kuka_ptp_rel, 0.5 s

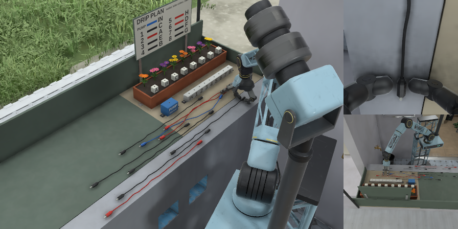R joints 81 50 23 83 -29 48 -32, 356 -743 916, -2 -10 -99, 96 -28 1, 22, tips 0 -24 157, 30 125 157, 0 21 159, -30 125 157. Torso joints 517. Camera -88 957 2276, 36 -67 -65, -88 -47 0

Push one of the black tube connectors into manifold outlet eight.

PTP_REL {A1 -0.05, A2 0.13, A3 -0.06, A4 -0.06, A5 -0.02, A6 -0.06, A7 0.02}
GRIP(14.2)
SET_thumb({thumb_x 0.0, thumb_y 4.2, thumb_z 0.4})
SET_middle({middle_x 0.0, middle_y -3.7, middle_z 0.3})
